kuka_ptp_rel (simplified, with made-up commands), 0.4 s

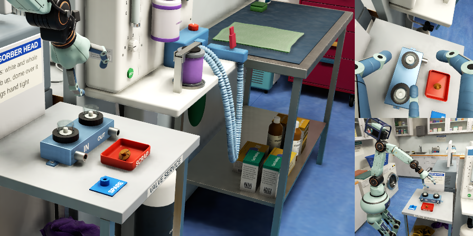R joints 3 6 112 0 13 109, 565 -28 1097, 65 -4 -76, -29 -93 -21, 85, tips 0 -50 146, 44 25 146, -44 25 146. Torso joints 267. Camera -712 -575 1603, 89 21 -41, 26 -97 6

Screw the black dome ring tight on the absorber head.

PTP_REL {A1 -0.10, A2 -1.84, A3 4.08, A4 -2.70, A5 -6.15, A6 3.13}
GRIP(85.6)
